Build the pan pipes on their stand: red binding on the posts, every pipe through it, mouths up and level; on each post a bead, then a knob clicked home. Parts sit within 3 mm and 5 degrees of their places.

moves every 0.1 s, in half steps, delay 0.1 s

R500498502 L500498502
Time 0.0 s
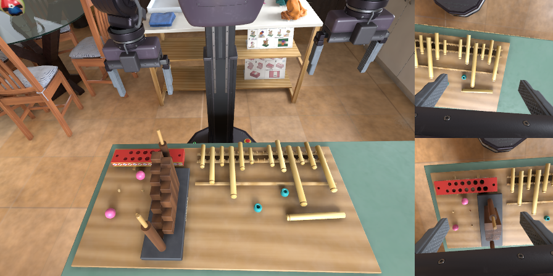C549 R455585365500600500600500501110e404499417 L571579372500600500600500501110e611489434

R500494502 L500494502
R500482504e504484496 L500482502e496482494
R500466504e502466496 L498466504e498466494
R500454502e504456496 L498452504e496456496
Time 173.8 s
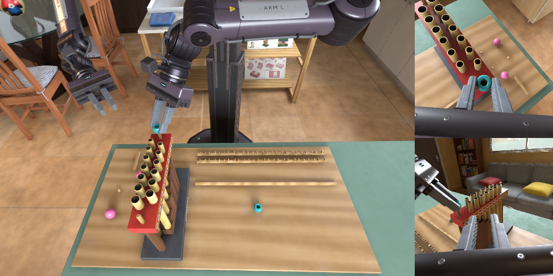C549 R428595361561518423421500438021e372538477 L460603350462580455424500565023e564547374

L503498501
L503500501
L503512501
L503526501
L503526501
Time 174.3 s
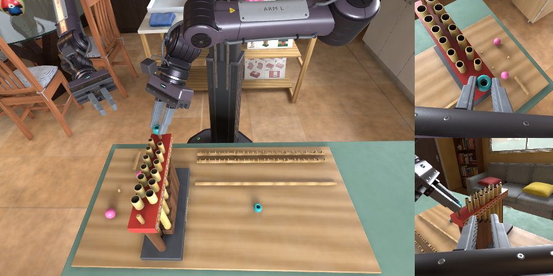C549 R428595361561518423421500438021e372538478 L460605350462581455424500565023e565548375

L503522501
L503512501
hold
hold
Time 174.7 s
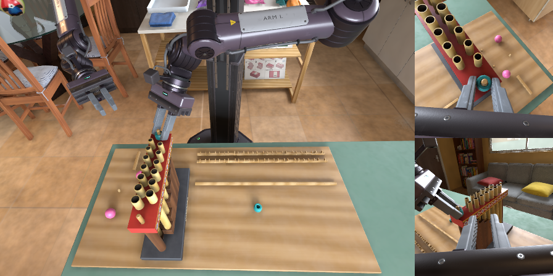C549 R428595361561518423421500438021e372538478 L460609350462580455424500565023e565548375

hold
hold
L501500502
hold
hold
L501500502500502500510
L501500502500502500505
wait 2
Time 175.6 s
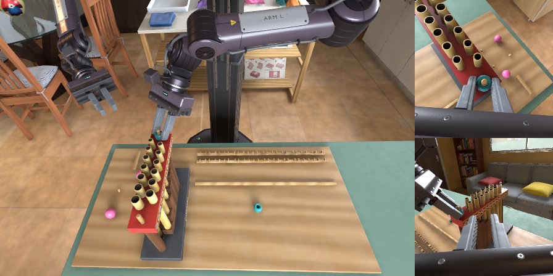C549 R428595361561518423421500438021e372538477 L460609350461580455424500565027e565548375

hold
hold
L503494503
L507484506
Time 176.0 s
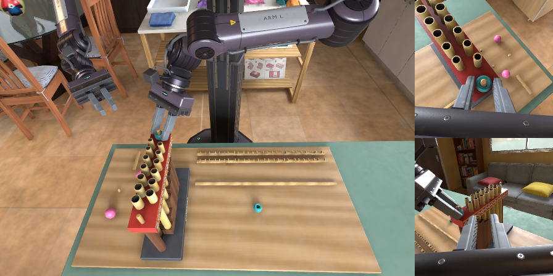C549 R428595361561518423421500438021e372538477 L460609350461581455424500565028e565548375

L510464509
L512446512
L525446509500502500510
L548460499500506500500
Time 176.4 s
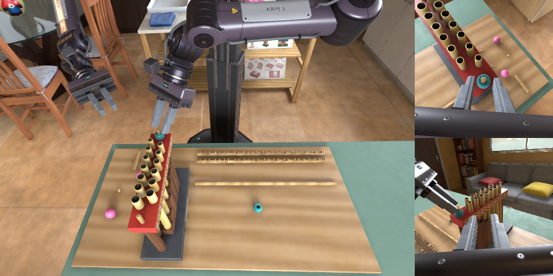C549 R428595361561518423421500438021e372538478 L462600352461580455425500566028e567546375

L573488482500510500500
L597524463501514497500
L612548452501516497500
L611562450502516499500
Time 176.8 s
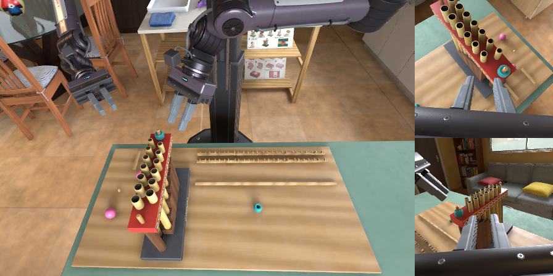C549 R428595361561518423422500438021e372538477 L479601346459581459430501572038e588540382

L605570451500514500500
L601574451500514500500
L597578452500514500500
L593582454500512500500
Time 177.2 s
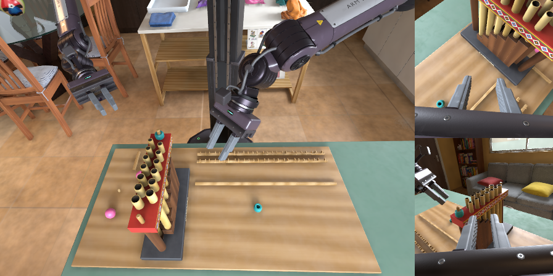C549 R428595361561518423421500438021e372538477 L502617335455582464439500579038e600536391

L590588455500512500500
L583592456500514500500
L570592466500514500500
L553584475500510500500
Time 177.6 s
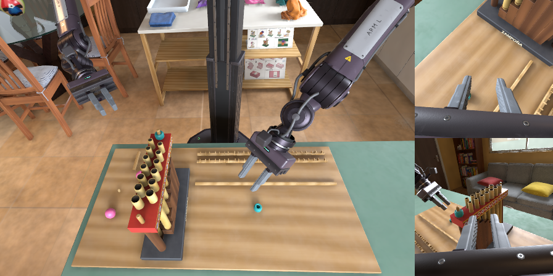C549 R428595361561518423421500438021e372538477 L522637324451582469447500585038e599540392

L531566487
L511540495
L501520502
hold
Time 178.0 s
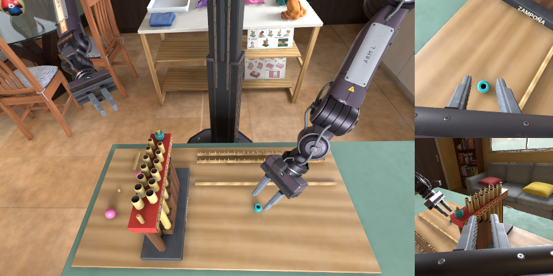C549 R428595361561518423421500438021e372538477 L527650321450582471450500587038e595545391

hold
L501498502
hold
L501506502500502500500
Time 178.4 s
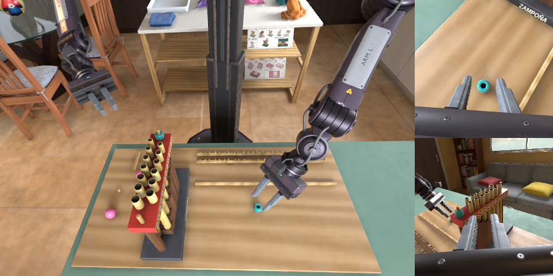C549 R428595361561518423421500438021e372538477 L527650321450582471450500587038e595545391

L499522503
L500536504
L502544504
L501538502
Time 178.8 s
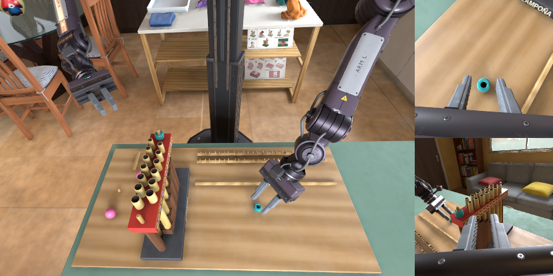C549 R428595361561518423421500438021e372538477 L527658322450582472451500587038e591549390

L501524502
L501512502
hold
hold
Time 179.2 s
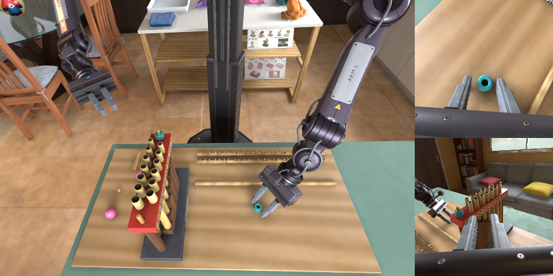C549 R428595361561518423421500438021e372538477 L527662322450582472451500587038e589551390

L501498502500500500494
hold
hold
L499498503
L499498503500500500494
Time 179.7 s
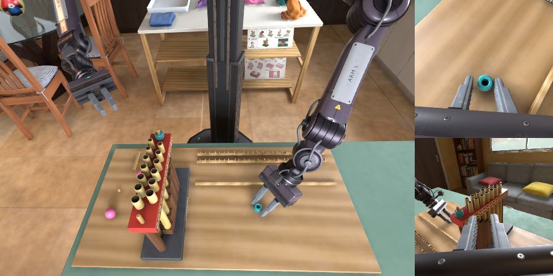C549 R428595361561518423421500438021e372538477 L527662321450582472451500587032e589552390

hold
L501498502500500500494
hold
L501498502498500501494
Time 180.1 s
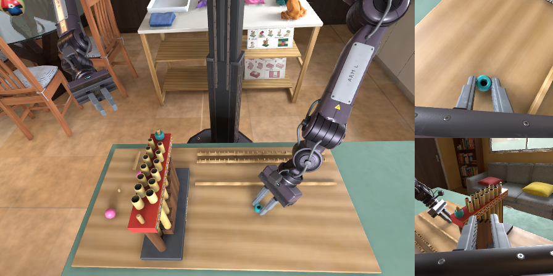C549 R428595361561518423421500438021e372538477 L527662322450582472451500587023e589552390

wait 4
L499498503
hold
hold
hold
L499484503
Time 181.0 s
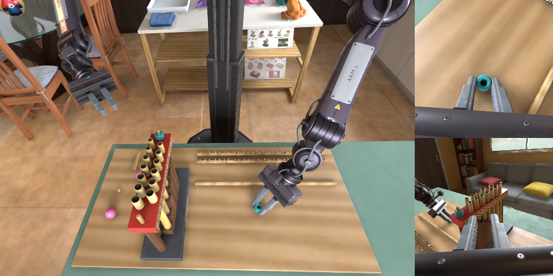C549 R428595361561518423421500438021e372538477 L527662322450582471451500587023e589552390

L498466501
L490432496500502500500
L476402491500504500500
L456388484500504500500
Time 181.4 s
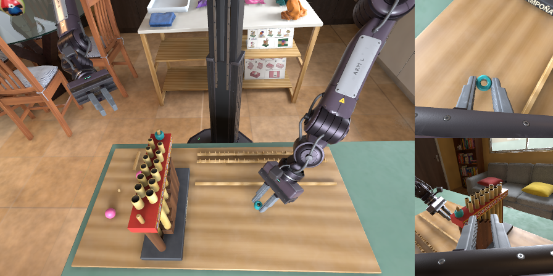C549 R428595361561518423422500438021e372538477 L525651321449581472451500587023e594545390

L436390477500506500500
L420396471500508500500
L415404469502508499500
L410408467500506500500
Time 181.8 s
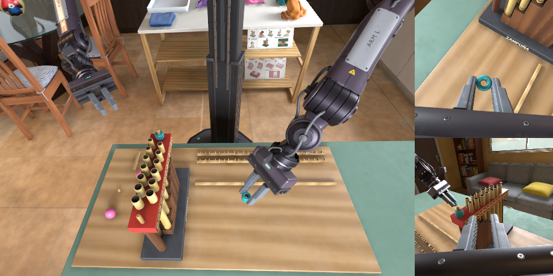C549 R428595361561518423421500438021e372538477 L511628315448582474456500590024e591539384

L407412466500506500500
L404416465500506500500
L402418464500506500500
L399424463500508500500
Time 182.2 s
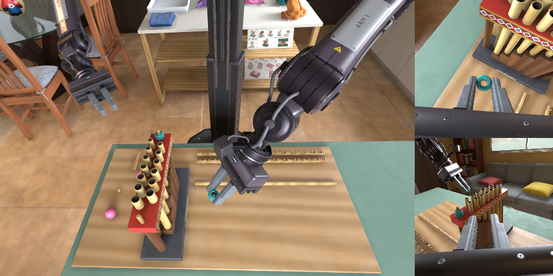C549 R428595361561518423421500438021e372538478 L493611308447582476459500591023e581537376

L397430462500508500500
L394440460498508501500
L399454463498508501500
L429482476
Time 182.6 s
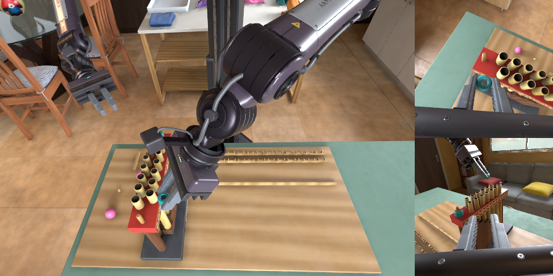C549 R428595361561518423421500438021e372538478 L467595297446582480466500594023e552529366

L465508489499502498500
L492520497
L504518500
L508512503499500503500
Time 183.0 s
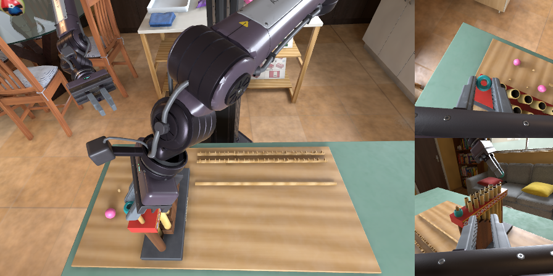C549 R428595361561518423421500438021e372538478 L459597294446582481468500595023e543529366

hold
L503500503
hold
hold
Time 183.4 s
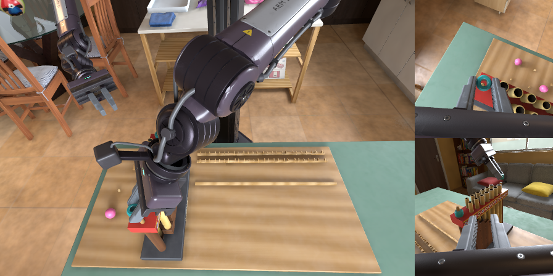C549 R428595361561518423421500438021e372538478 L459598294445581481468500595023e543530366

hold
hold
L506498504
L507498506
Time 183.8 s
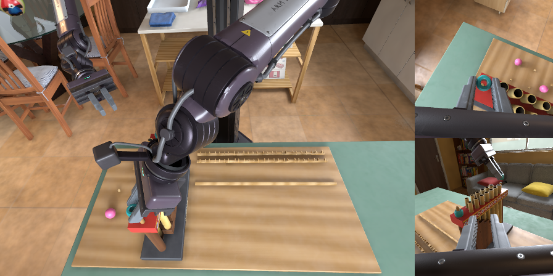C549 R428595361561518423421500438021e372538478 L459598294445581481468501595023e544530366

hold
hold
hold
L503504503498500496500
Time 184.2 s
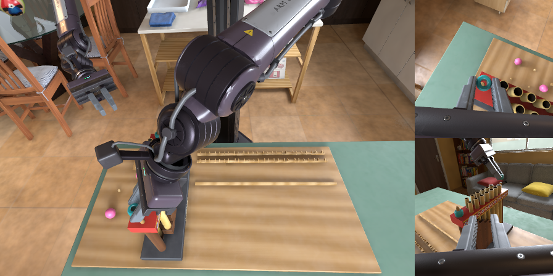C549 R428595361561518423421500438021e372538478 L459598295445581481468500595023e544530366

L503510501498500494500
L503514503
L503516503
L503514503
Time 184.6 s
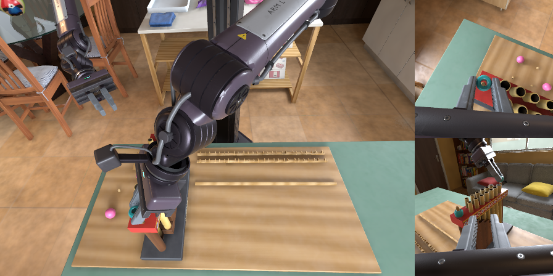C549 R428595361561518423421500438021e372538478 L459601294447583480468502595023e542530366

L503506503
L504502505
hold
hold
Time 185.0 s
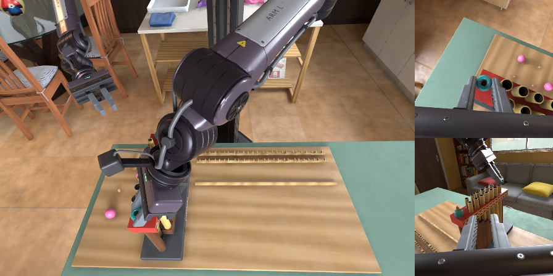C549 R428595361561518423421500438021e372538478 L460603294447583480468502595023e542531367

hold
L502512504
L502526504
L503528503
L504520505
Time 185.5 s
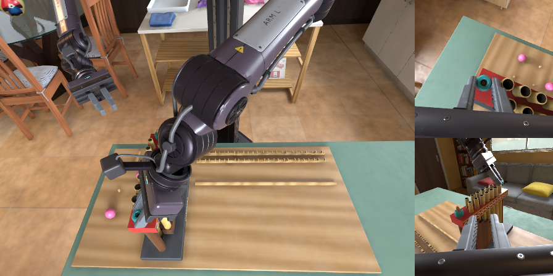C549 R428595361561518423421500438021e372538478 L459606294447583480468502595023e540533367

L504510505
hold
hold
L502498506
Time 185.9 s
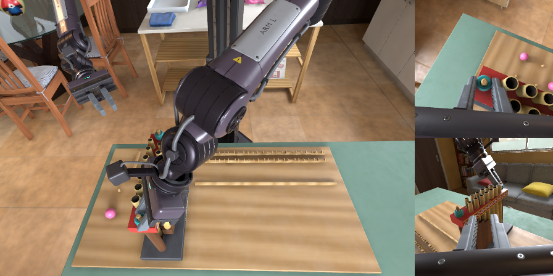C549 R428595361561518423421500438021e372538478 L459609294447583480468502595023e540533367

hold
L503498503500500500510
L503498503500500500505
hold
hold
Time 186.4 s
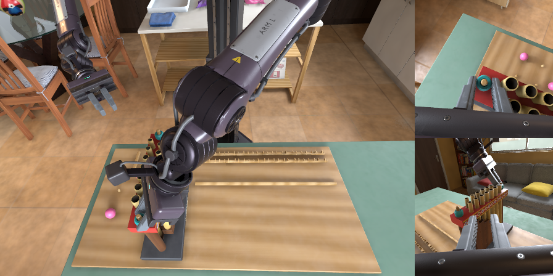C549 R428595361561518423421500438021e372538478 L459609294447583480468502595023e540533367

hold
hold
R503502501500500500524 L504496505
R505518496506500504500 L507486506
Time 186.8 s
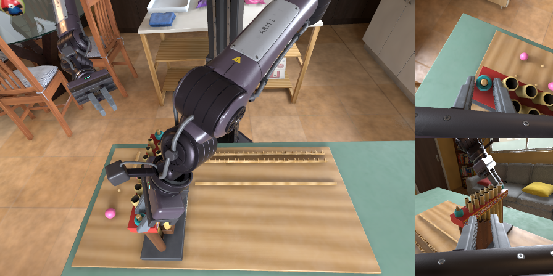C549 R428595361561518423421500438021e372538478 L460609294447583480468502595028e540533367

R507540491518502512500 L509472507
R512568482536506524500 L515454509
R516594476554508536500 L524442511499502503500
R517610473561508541500 L550434520502512519500
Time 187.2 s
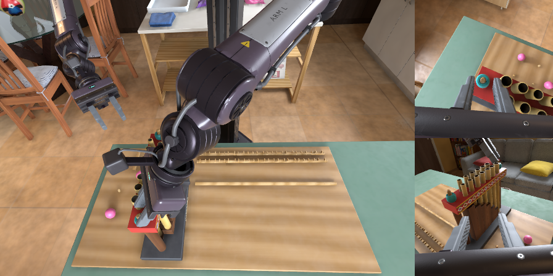C549 R429607358555540427420502441045e372539473 L461601295447582480468503595028e544531367

R515616474562510543500 L578436530500522537500
R515622478559512542500 L609458542500528550500
R511618485553510538500 L627480552497534560500
R505604491536508528500 L633498556495534561500
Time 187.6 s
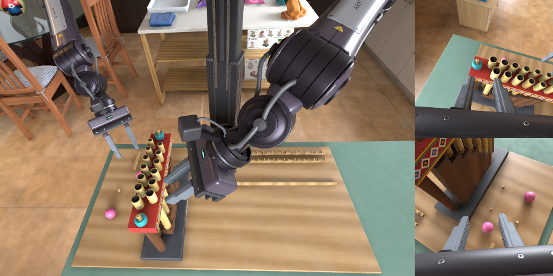C549 R432637352528585456414502449045e384543444 L483590304420559493488496599028e578535374

R501586497520504517500 L627506559495530559500
R498560505509502507500 L612508554495524554500
R498530505 L594506547495520545500
R497512503500500500500 L567502534497512529500
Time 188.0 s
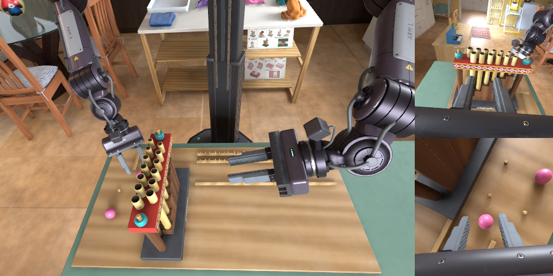C549 R432650351521591464413500451045e392547436 L506592313404527507506498600028e589538382

L540500522499506513500
L518500512500502504500
L507498506
L500498504
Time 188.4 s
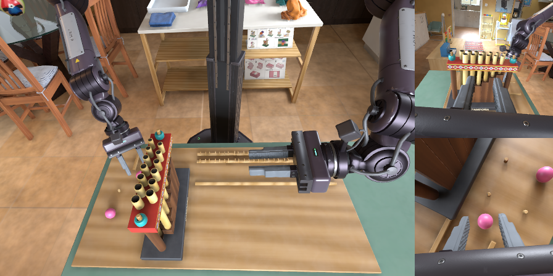C549 R432651351521591464413500451045e393548436 L515592316402518510511500599028e591539384

hold
hold
hold
L498498505
R497498503 L493498505
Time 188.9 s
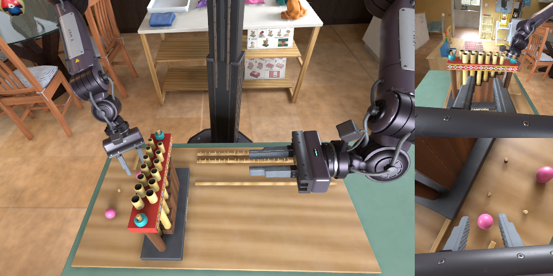C549 R432651351521591464413500451045e393548436 L514592316402518510511500599028e591539384

hold
hold
hold
R499514503
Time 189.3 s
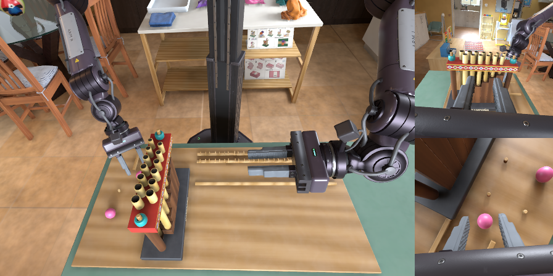C549 R432651351521591464413500451045e393548436 L514592316402518510511500599028e591539384

R499530503
R500540504
R500540504
R499530503
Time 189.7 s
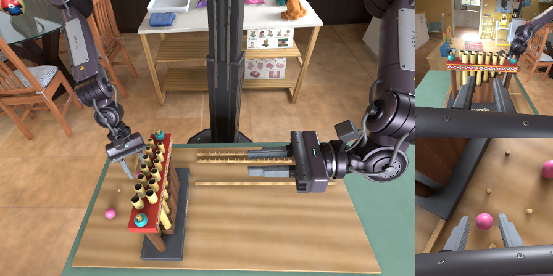C549 R432659351521591464413500450045e397552435 L514592316402518510511500599028e591539384

R499518503
R499508503
hold
hold
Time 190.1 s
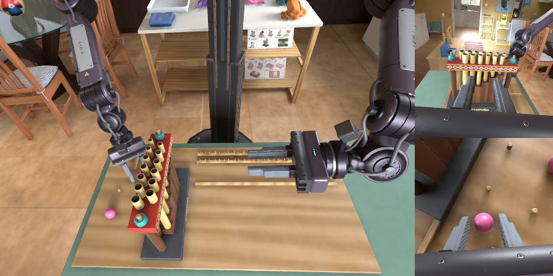C549 R432662351521591464413500450045e399553434 L514592316402518510511500599028e591539384

R499498503500500500460
R499498503500500500460
R499496503500500500460
hold
R499498503498500501471
hold
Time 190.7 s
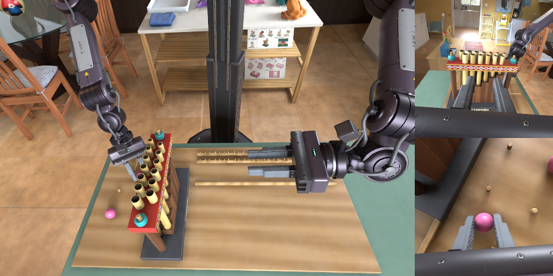C549 R432662351520591464413500450028e399553434 L514592316402518510511500599028e591539384

hold
hold
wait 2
R499484503
R499462503
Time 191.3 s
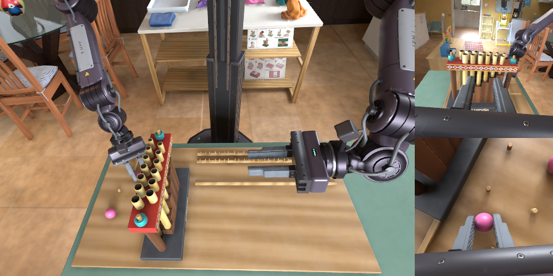C549 R432662351520591463413499450028e398553435 L514592316402518510511500599028e591539384

R501422502
R503388503e455444506 L498496505
R510368504
R521362504
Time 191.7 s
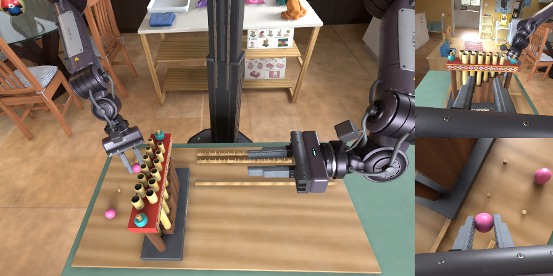C549 R433643351520591463413499451028e388542437 L514592316402518511511500599028e591539384

R531362502
R539366501
R552370500
R565376500
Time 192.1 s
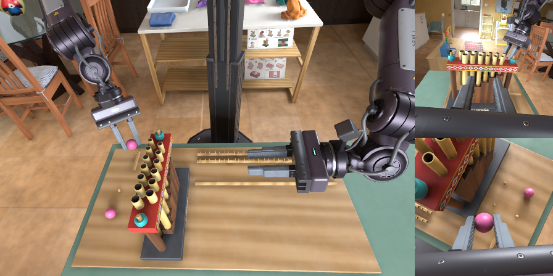C549 R440613351520591463413499451028e385531436 L514592316402518510511500599028e591539384

R579394501
R582422500
R561470500
R533512501500502500500
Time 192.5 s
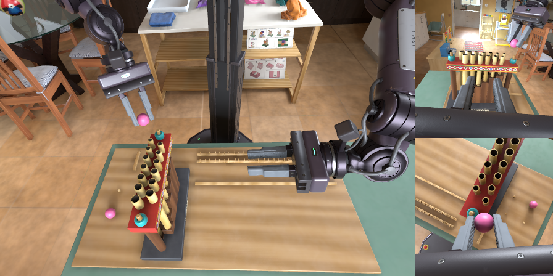C549 R457593350520591463413499451028e391525427 L514592316402518510511500599028e591539384

R512526503
R502524504
R497512503
hold
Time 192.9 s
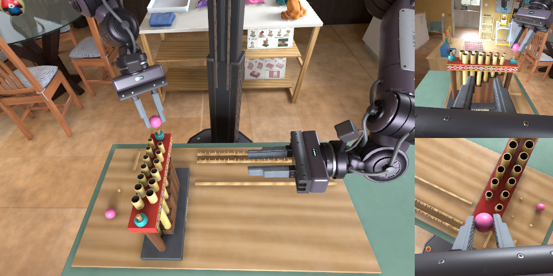C549 R460599350520591463413499451028e392528426 L513592316402518510511500599028e591539384

hold
hold
hold
R499506503
